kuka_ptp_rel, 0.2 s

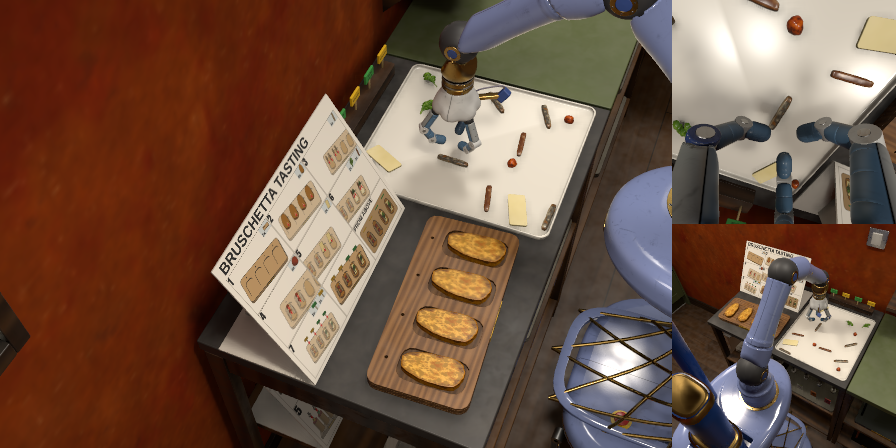R joints -1 36 -3 96 2 48 -91, 553 -8 73, 0 0 -100, 3 100 0, 32, tips 0 -24 133, 20 12 132, -21 12 133. Torso joints 505. Base. Camera 186 1116 1309, 31 -54 -78, -90 -43 -7

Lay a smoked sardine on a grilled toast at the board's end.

PTP_REL {A1 0.20, A2 2.70, A3 0.27, A4 0.20, A5 0.00, A6 -2.90, A7 0.01}
GRIP(31.8)
